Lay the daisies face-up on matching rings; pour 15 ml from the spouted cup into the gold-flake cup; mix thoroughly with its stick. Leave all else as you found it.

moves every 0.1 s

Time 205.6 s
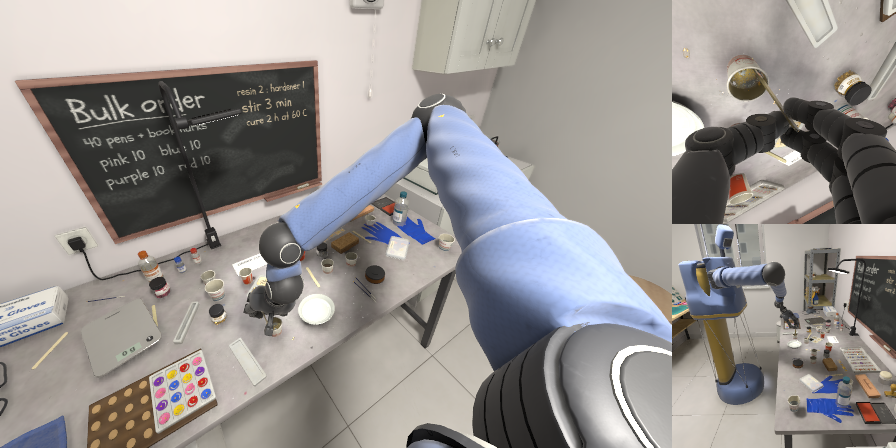C536 R451664370463584539408462495000t500494676i515508677m485507677e557540400 E466536

R514499495e520503498
R514499505e530505497
R510499511e529505497
R500498513e520502497
R491498510e506501499
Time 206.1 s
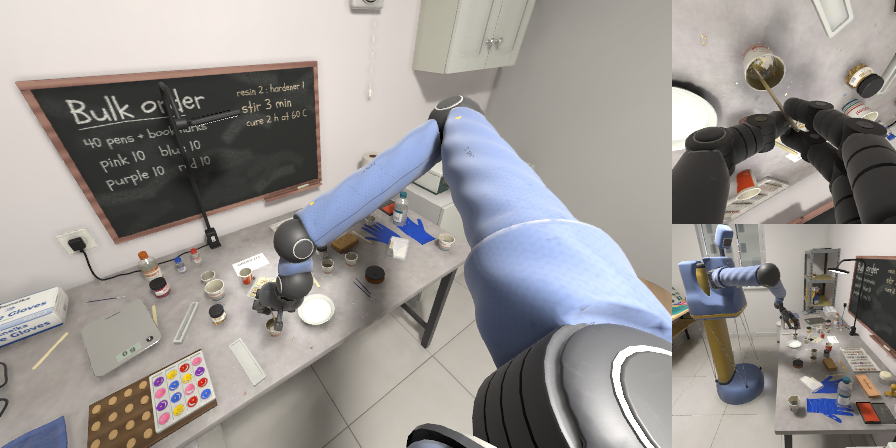C536 R455664374463584539408462495000t500494676i515508677m485507677e566541399 E466536

R486498502e491499501
R485499493
R490499486
R498499483
R508498487
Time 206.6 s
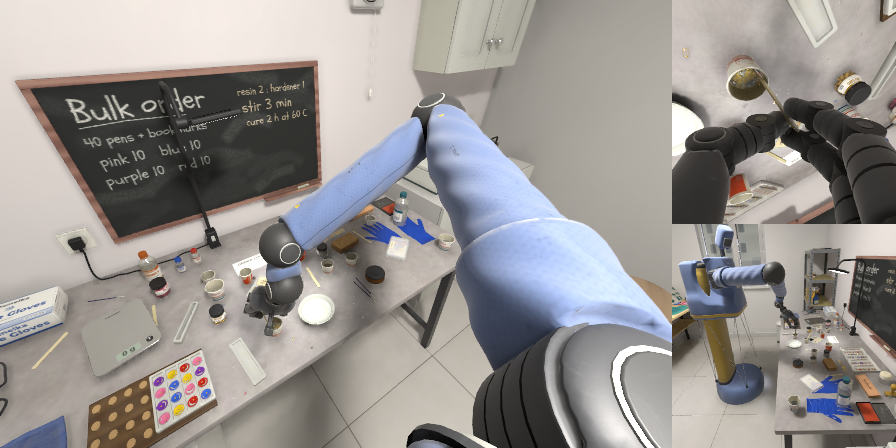C536 R451664370463584539408462495000t500494676i515508677m485507677e557540400 E466536

R514498495
R514499505
R510499511e529504497
R501499513e519503498
R491498510e506501499
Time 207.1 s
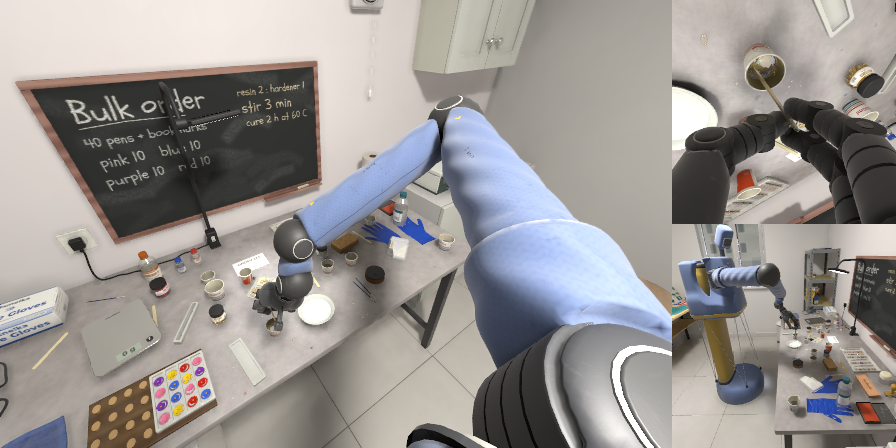C536 R455664374463584539408462495000t500494676i515508677m485507677e566541399 E466536

R486498501e492500501
R485498492e484501502
R491499487e484501502
R498499485e490501501
R501498490e499501500
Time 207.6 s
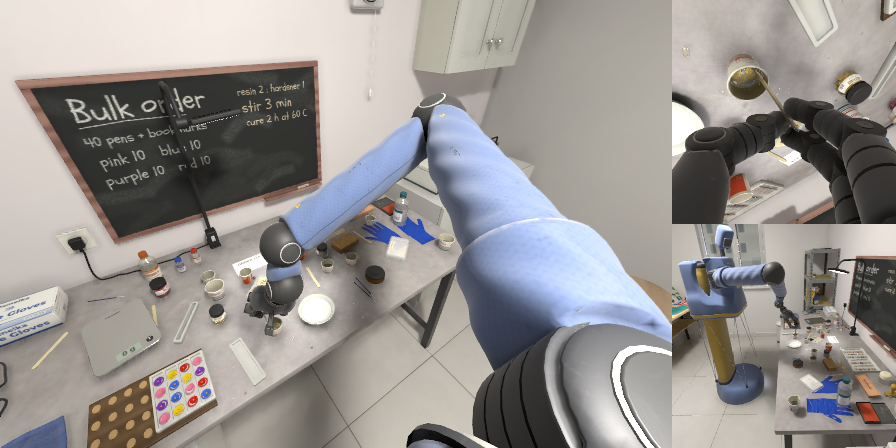C536 R451664371463584539408462495000t500494676i515508677m485507677e557540400 E466536

Re504503500
hold
hold
hold
R499498498
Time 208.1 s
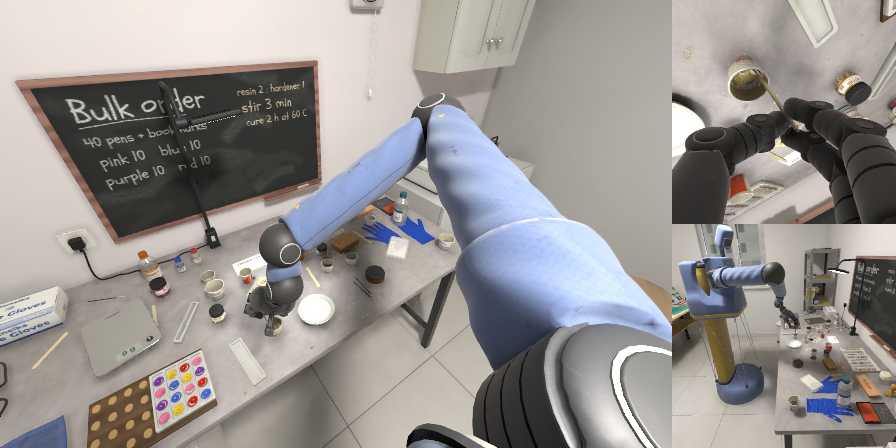C536 R451664370463584539408462495000t500494676i515508677m485507677e557540400 E466536

hold
R499498498
hold
hold
hold
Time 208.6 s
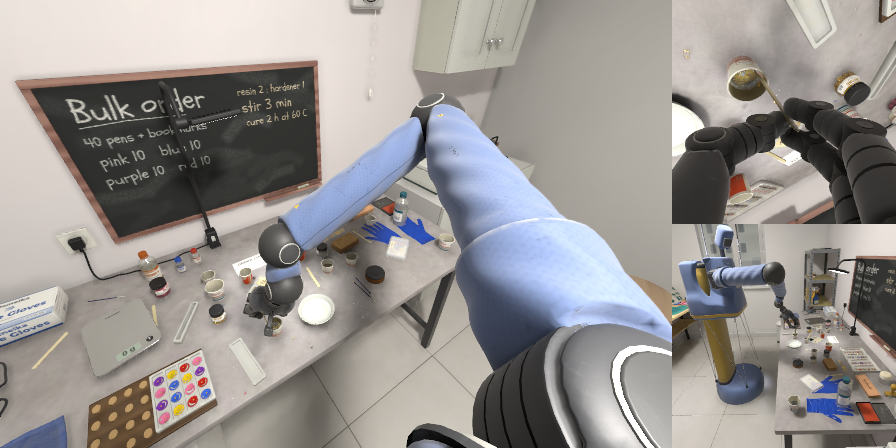C536 R451664370463584539408462495000t500494676i515508677m485507677e556540400 E466536

R501499498
R506499497
R512499497
R514499503e528503497
R510499510e530502496
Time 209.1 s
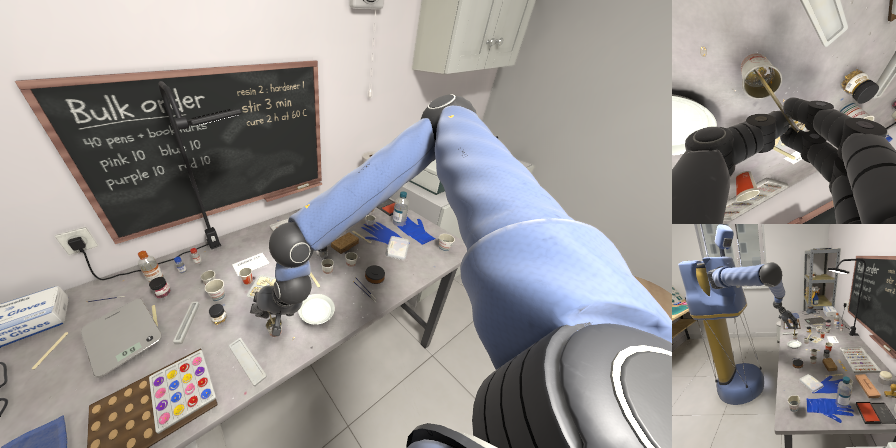C536 R456664371463584539408462495000t500494676i515508677m485507677e562541399 E466536

R501498512
R492498510
R485498502
R484499493
R490499486
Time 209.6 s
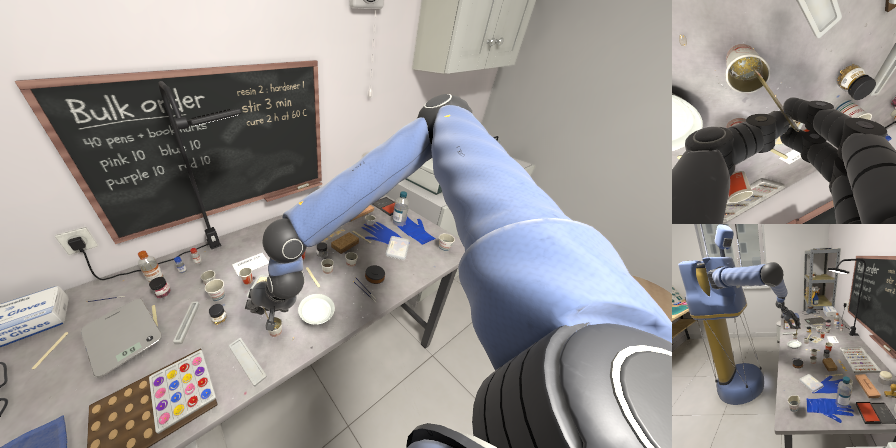C536 R451664373463584539408462495000t500494676i515508677m485507677e560541399 E466536

R499498484
R508498488
R513499495e518501498
R514499504
R510498510
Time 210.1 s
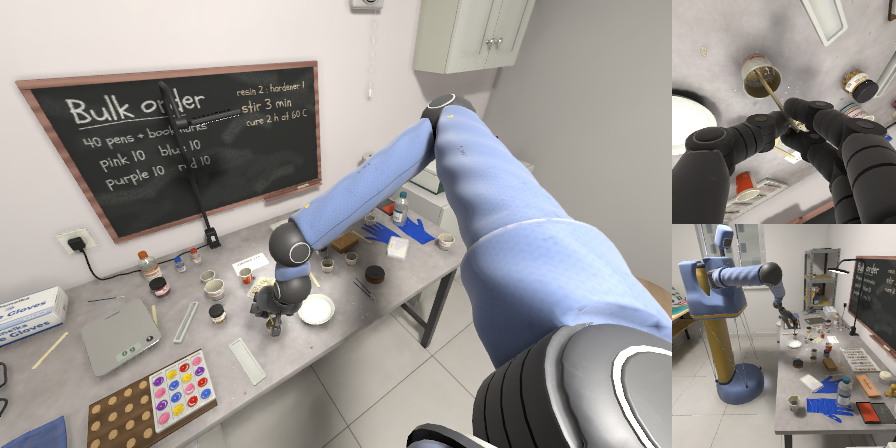C536 R455664370463584539408462495000t500494676i515508677m485507677e562540399 E466536

R501499512
R492499510
R486498502
R484498493
R489498486e482500502
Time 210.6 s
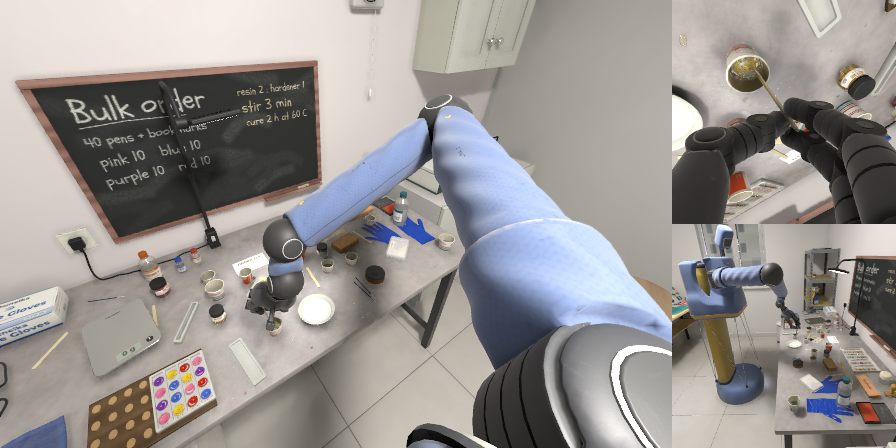C536 R451664373463584539408462495000t500494676i515508677m485507677e561541399 E466536

R498499484e489500501
R508499488e504502500
R514498495e521504498
R514498504e529504497
R510499510e530504496
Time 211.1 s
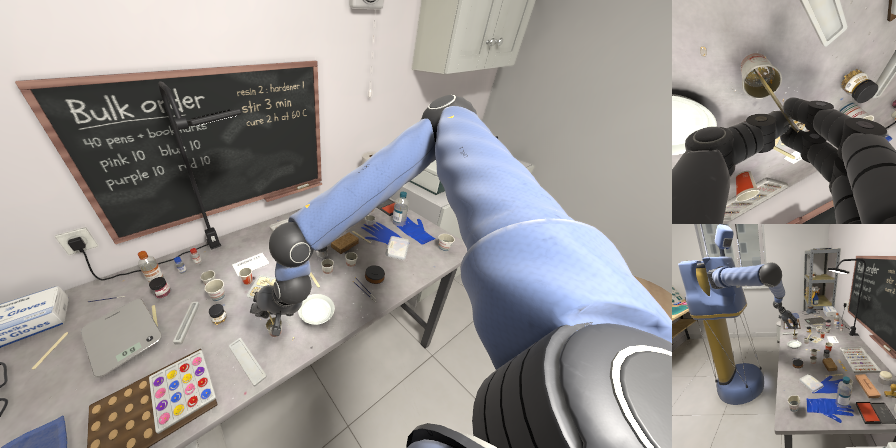C536 R455664371463584539408462495000t500494676i515508677m485507677e562541399 E466536

R501499512e520502497
R492499510
R485498502
R484499493
R490498486
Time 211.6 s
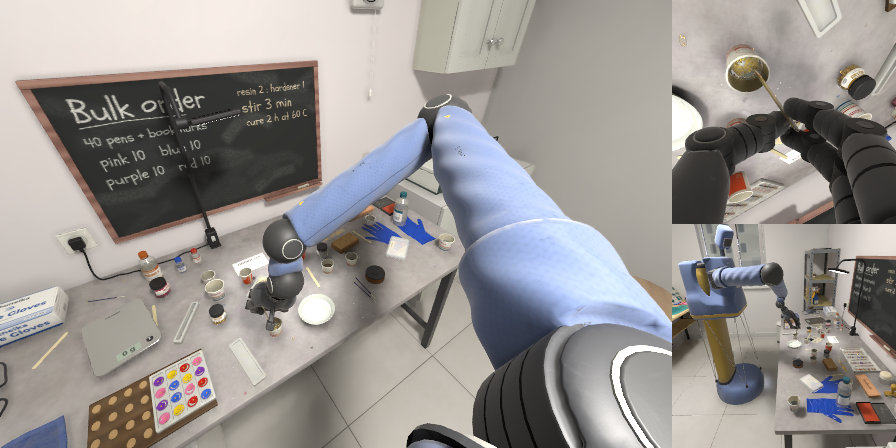C536 R451664373463584539408462495000t500494676i515508677m485507677e560541399 E466536

R499498484
R508498488
R514499495e519502498
R514499504e528503497
R510499511e530506497
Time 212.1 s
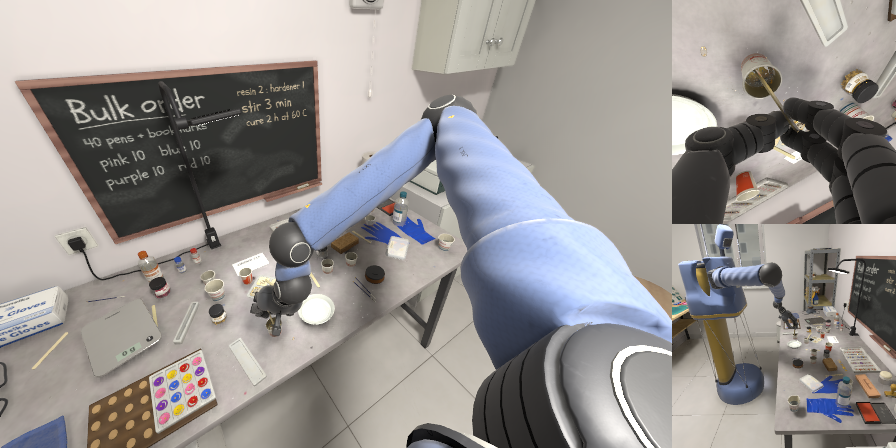C536 R456664371463584539408462495000t500494676i515508677m485507677e563541399 E466536

R500499512e520504497
R492499509e506502499
R486498502e492500501
R484498493e483500502
R490498486e483501502
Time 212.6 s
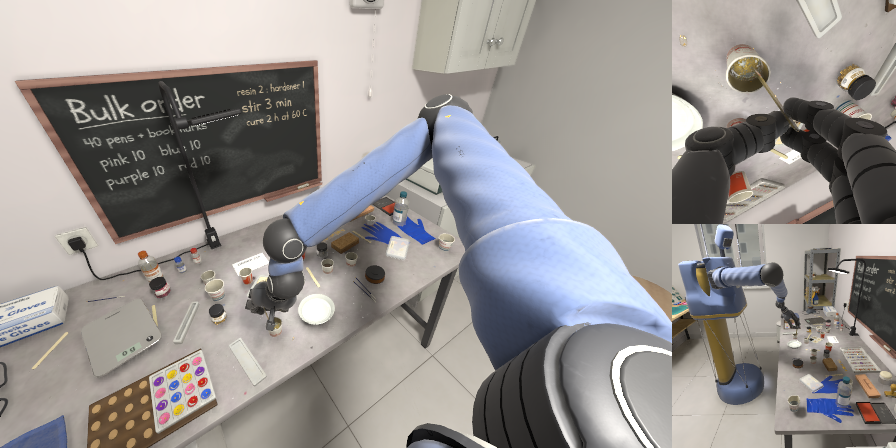C536 R451664373463584539408462495000t500494676i515508677m485507677e561541399 E466536

R498498484e490501501
R507499488e504503500
R514499495e520503498
R515499504e529504497
R510499511e531505496
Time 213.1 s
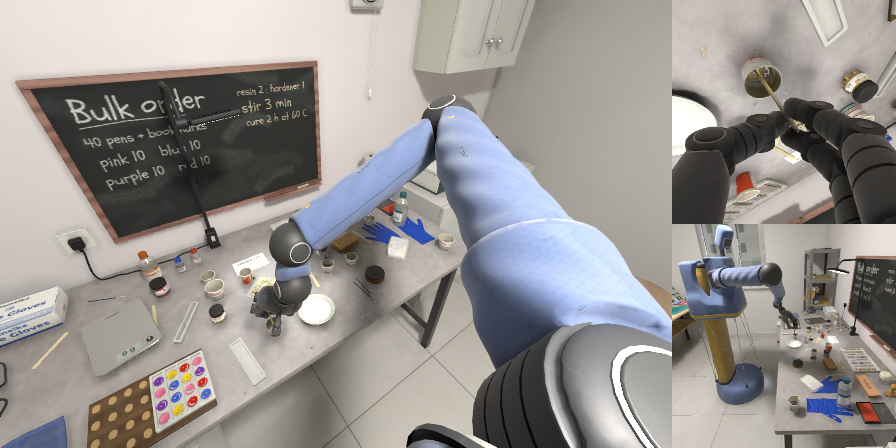C536 R456664371463584539408462495000t500494676i515508677m485507677e562541399 E466536

R500498513e520502497
R491498510
R486499501
R485499492
R490498486
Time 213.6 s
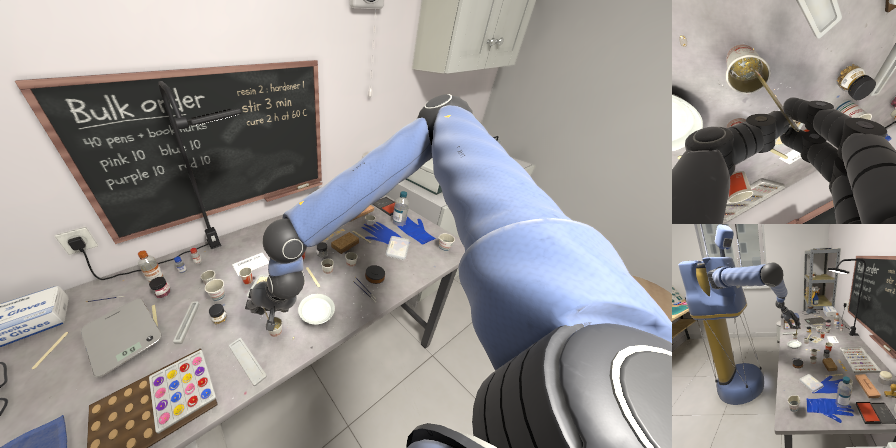C536 R451664373463584539408462495000t500494676i515508677m485507677e560541399 E466536

R498498484
R508498488
R514499495e520503498
R514499504e528503497
R510499511e529505497
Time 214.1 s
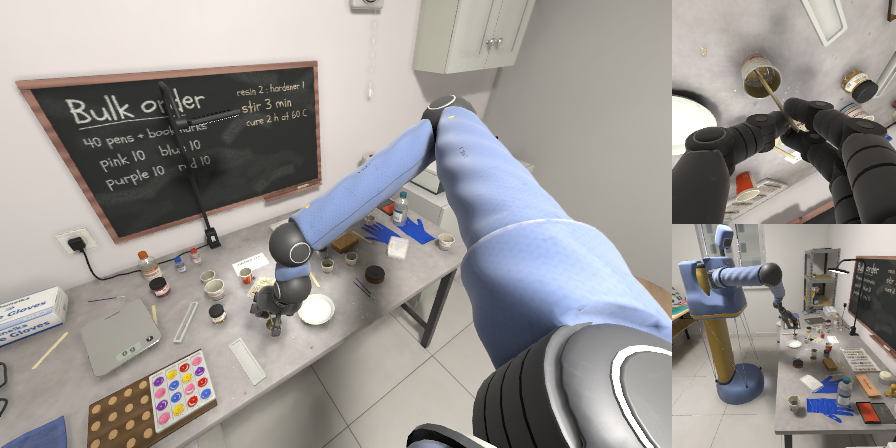C536 R456664371463584539408462495000t500494676i515508677m485507677e562541399 E466536

R501499513e521503497
R492498510e507502499
R485498502e492501501
R485499492e483500502
R491498486e484501502
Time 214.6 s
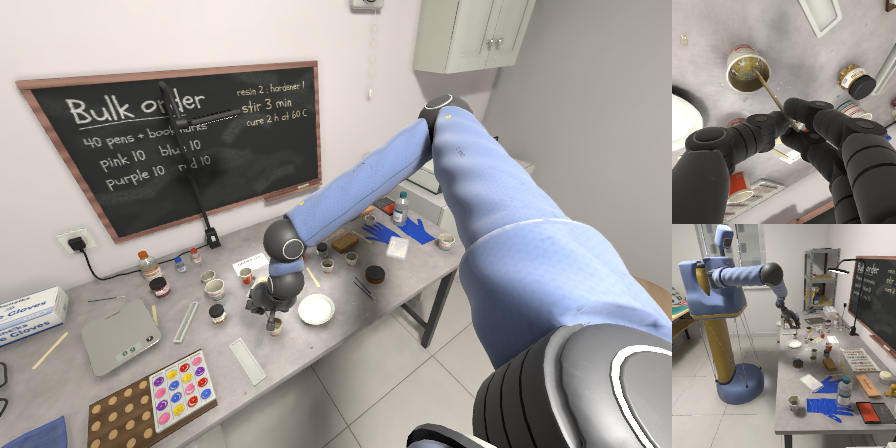C536 R451664373463584539408462495000t500494676i515508677m485507677e561541399 E466536

R498498485e491502501
R501498490e499501500
Re503502500
hold
hold
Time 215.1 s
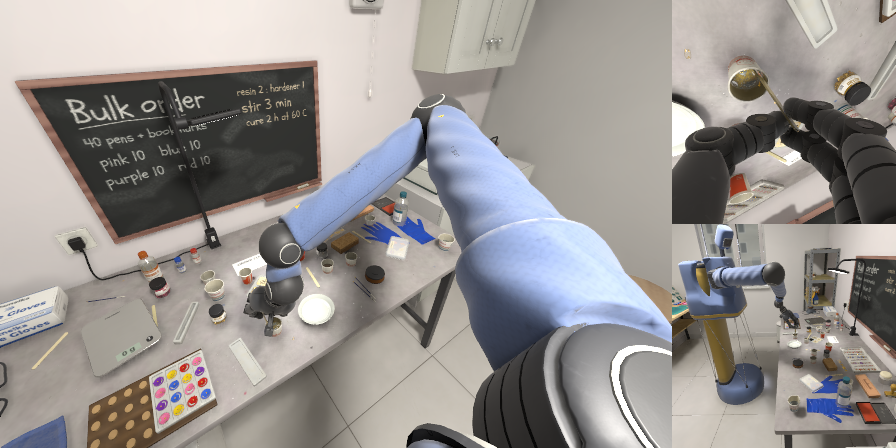C536 R451664370463584539408462495000t500494676i515508677m485507677e557541400 E466536

R500499498
R506499497501499500500
R512499497
R513499503e527503497
R510499510e528503497
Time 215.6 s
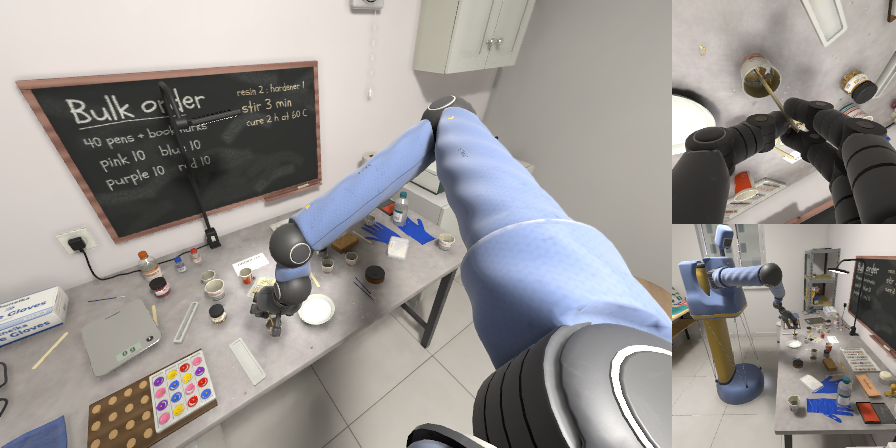C536 R456664371463584540408462494000t500494676i515508677m485507677e562541399 E466536

R501498512e521503497
R492498509e506501499
R486499502
R484499493
R490498486
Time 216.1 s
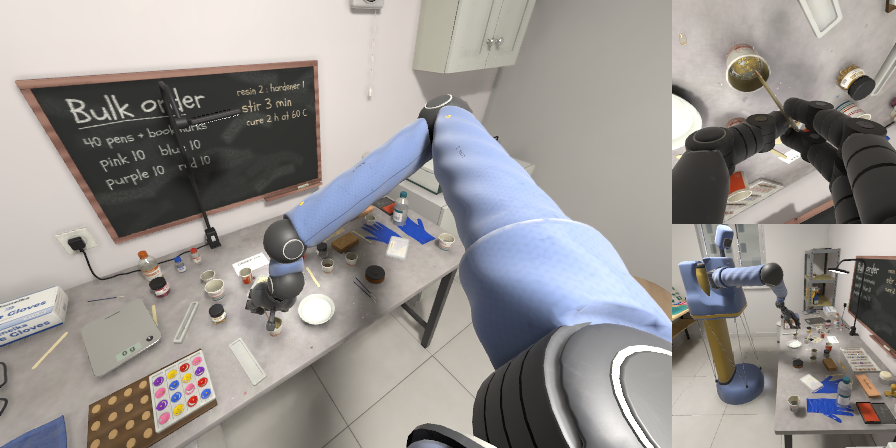C536 R451664373463584539408462494000t500494676i515508677m485507677e561541399 E466536

R498498484
R508498488
R514499495
R514499504
R510499511e529504497
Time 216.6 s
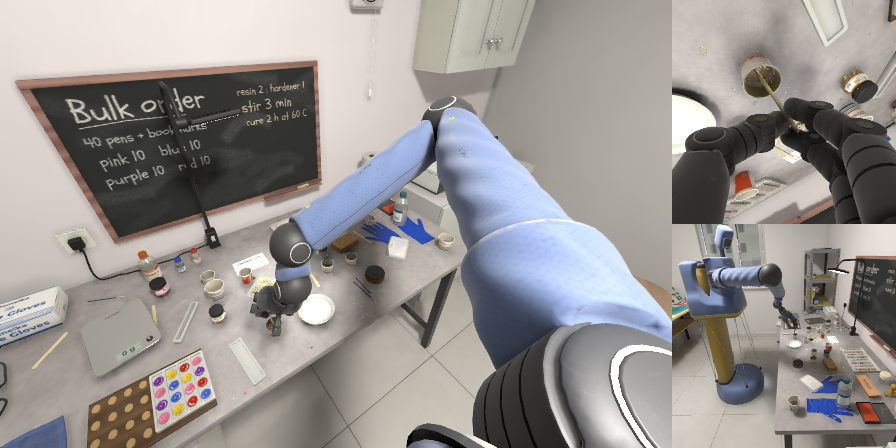C536 R456664371463584540408462494000t500494676i515508677m485507677e563542399 E466536

R501499512e520501497
R492498509e506500499
R486498502e492500501
R484498493e483501502
R490499486e482500502
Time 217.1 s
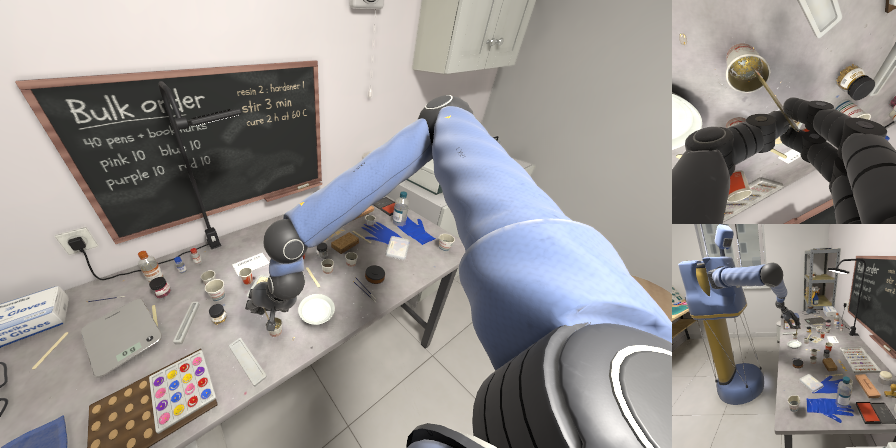C536 R451664373463584539408462494000t500494676i515508677m485507677e561541399 E466536

R498499484
R507498488
R514498495
R514499504
R510499511
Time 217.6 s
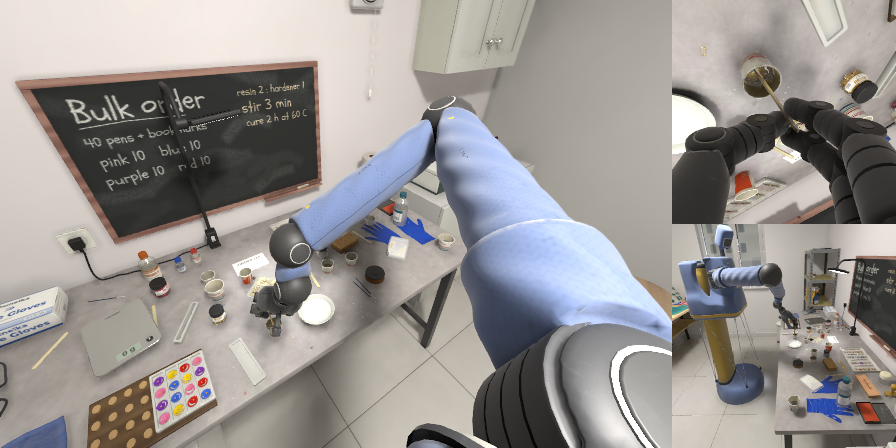C536 R455664371463584540408462494000t500494676i515508677m485507677e563541399 E466536

R501499513
R492499509
R486498501e491499501
R484498493e482498502
R489498486e482500502
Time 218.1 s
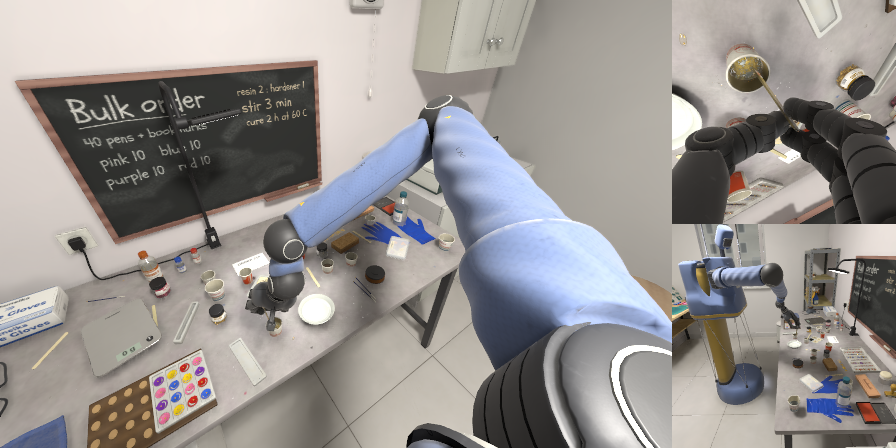C536 R451664373463584539408462494000t500494676i515508677m485507677e561541399 E466536

R498498484e490501501
R508499488e506501499
R514499495
R514499504
R510499511
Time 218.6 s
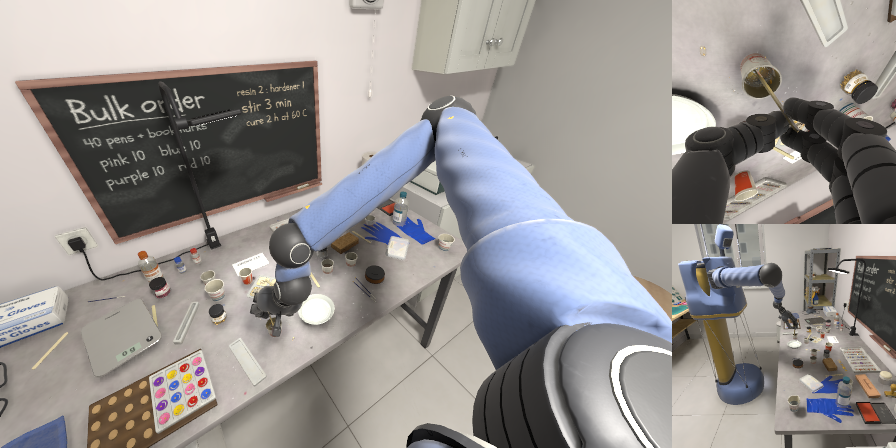C536 R455664371463584540408462494000t500494676i515508677m485507677e562541399 E466536

R501498513
R492498510
R486498502
R484499493e482499502
R490499485e481499502
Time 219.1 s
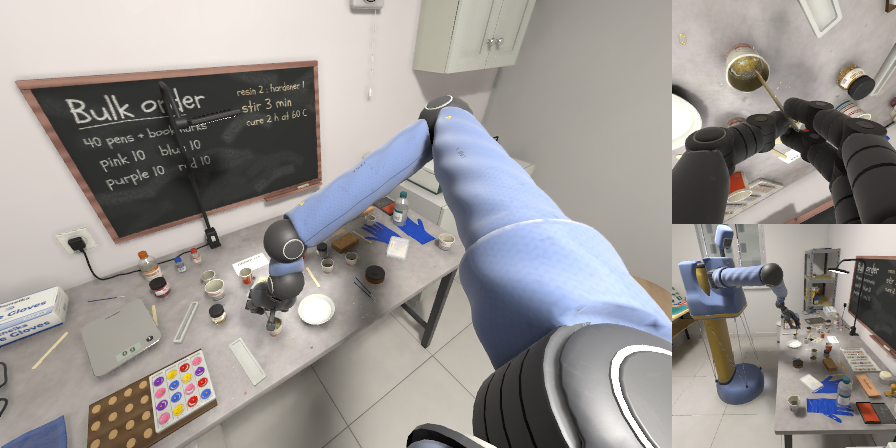C536 R451664373463584539408462494000t500494676i515508677m485507677e561541399 E466536

R498498483e489500501
R508498488e504502500
R514499495e519502498
R514499504
R510498511
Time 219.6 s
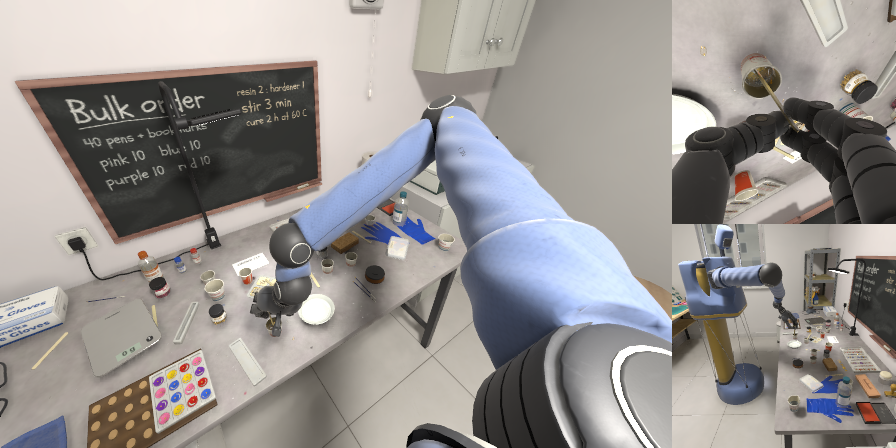C536 R456664371463584540408462494000t500494676i515508677m485507677e562541399 E466536

R501499513
R492499510
R486498502
R484498493
R490498486
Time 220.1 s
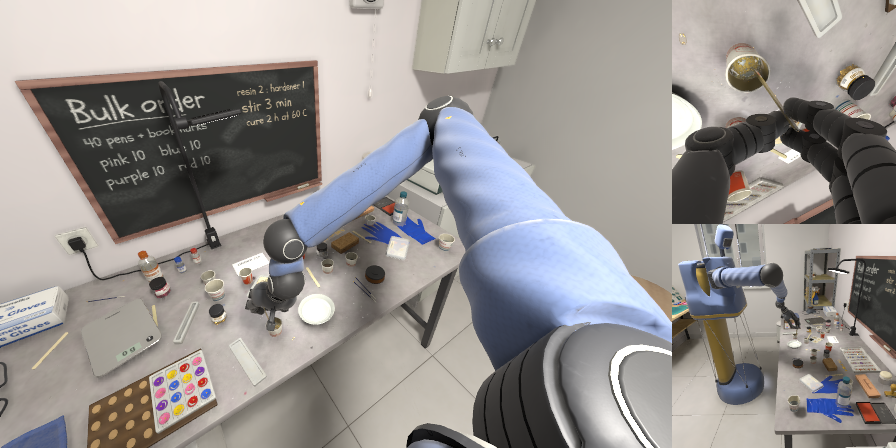C536 R451664373463584539408462494000t500494676i515508677m485507677e561541399 E466536

R498499483e491499500
R507499487
R513498495
R513498504
R508499510
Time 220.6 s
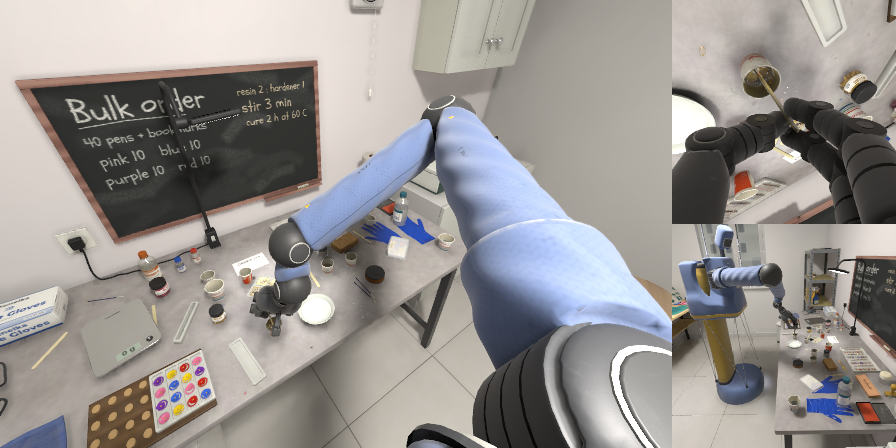C536 R455664371463584540408462494000t500494676i515508677m485507677e562541399 E466536

R499499510
R493499505
R491498499
R493498495
R498498494
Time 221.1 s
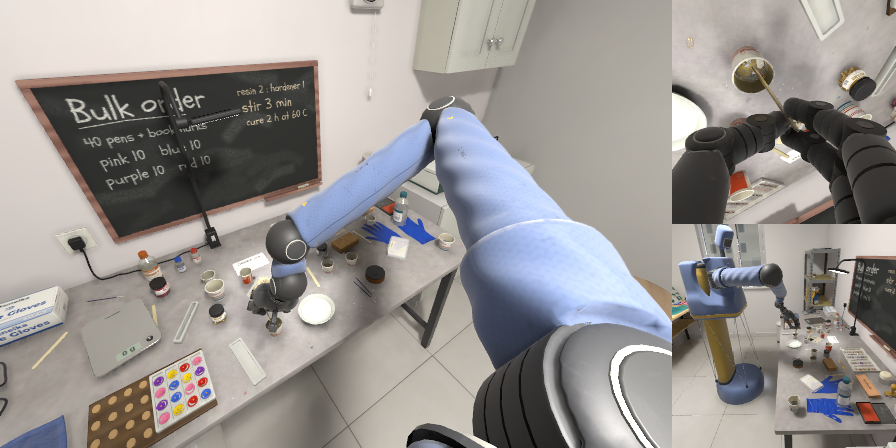C536 R453664372463584539408462494000t500494676i515508677m485507677e562542399 E466536

R502499496
R502499498
hold
hold
hold
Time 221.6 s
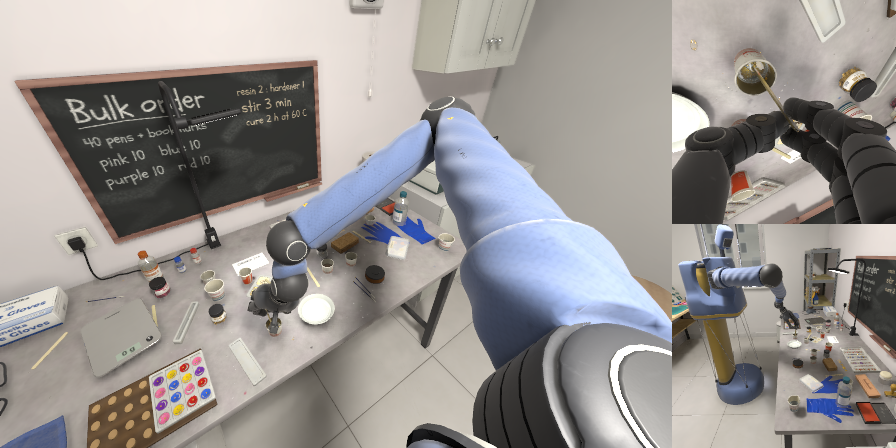C536 R453664372463584539408462494000t500494676i515508677m485507677e562542399 E466536

hold
hold
hold
R498498498500500498500e495495500
R496499499499500496500e484491501
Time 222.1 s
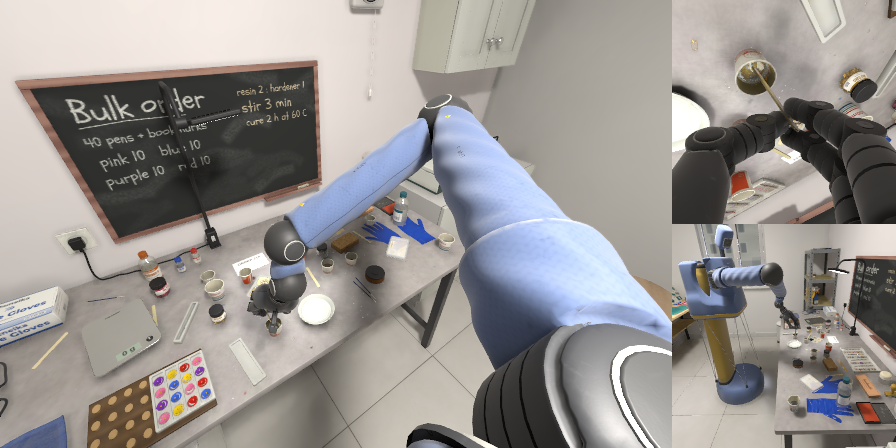C536 R452664372464585539407464494000t500494676i515508677m485507677e560541399 E466536

R493499499499500492500
R491500499499500488500
R489500499499501486500
R489501499498501486500
R490501500498500485500
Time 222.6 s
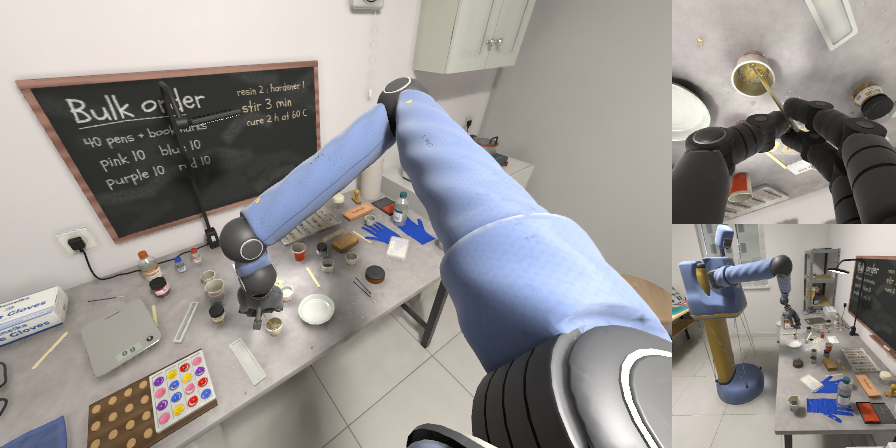C536 R449665372482591537402482495000t500494676i515508677m485507677e538533399 E466536

R491502500499500485500
R490503499499501485500e450492491
R490505499499501485500e447485487
R490505499499500485500e447483484
R490505499499500485500e450490484
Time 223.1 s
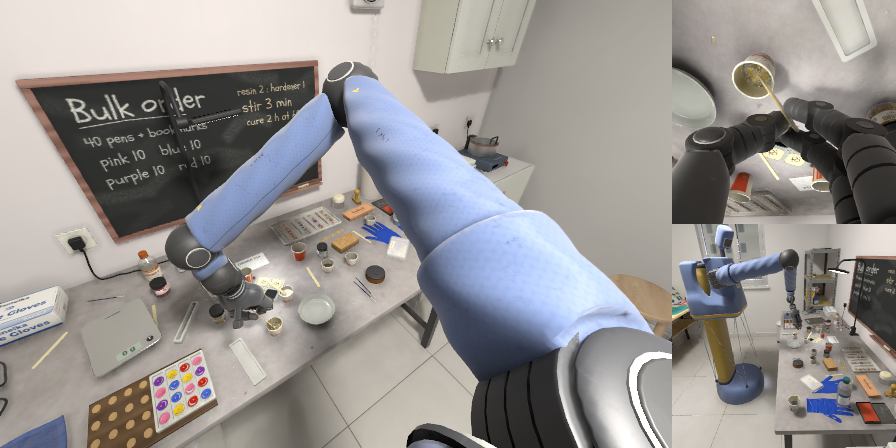C536 R445668373508594534401510495000t500494676i515508677m485507677e509525393 E466536

R492506499499500486500e453493483
R493506500499500488500e456491481
R495504500499500491500e467495485
R497501499499500494500
R499500498
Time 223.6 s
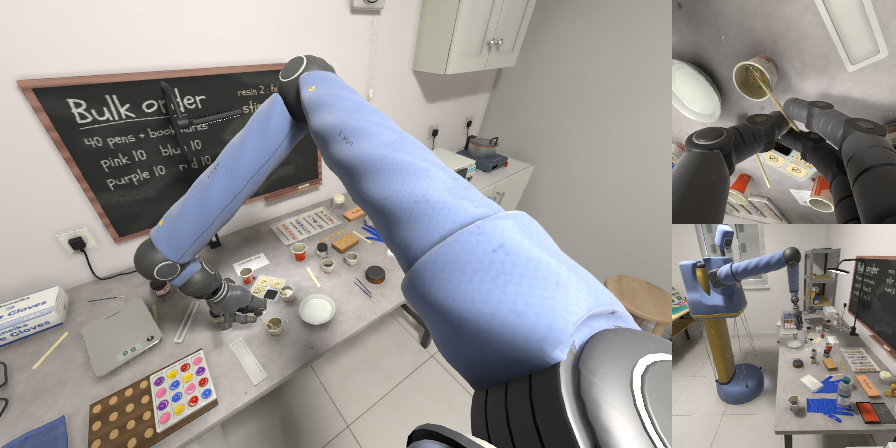C536 R442671373527591531405530495000t500494676i515508677m485507677e490522385 E466536

hold
hold
hold
Ri500497499
Rt500501500i500499500m500499500
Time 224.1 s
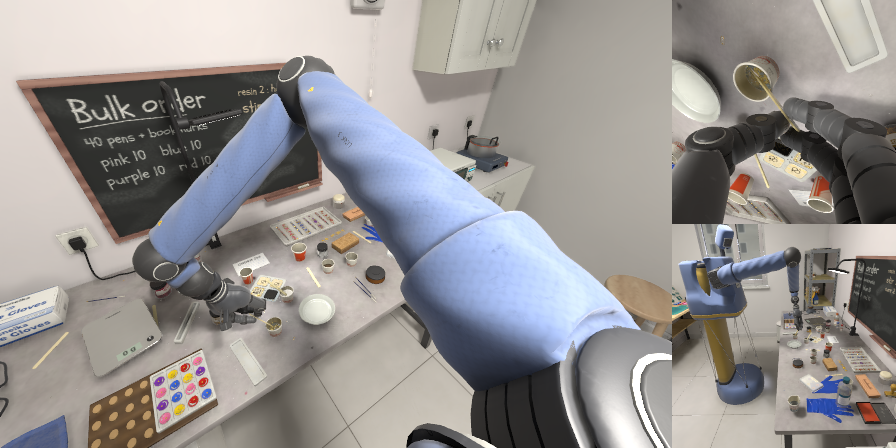C536 R442671373527591531405530495000t500494676i515509678m485507677e489522384 E466536

Rt500499500i500501500m500501500
Rt500498500i500502500m500502500
Rt500496500i500503500m500504500
Rt500495500i500504500m500505500
Rt500487500i500511500m500512500
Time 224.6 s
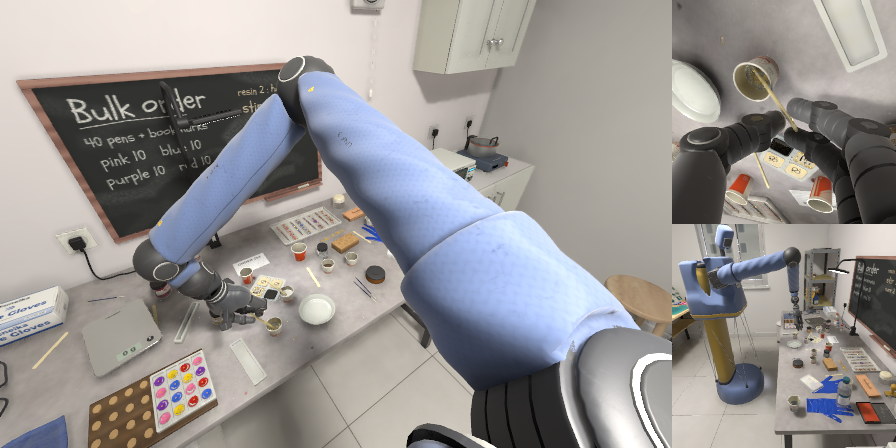C536 R442671373527591531405530495000t500490676i515512678m485511677e489522384 E466536

Rt500486500i500511500m500511500
Ri500508500
Rm500504501
hold
R497495499
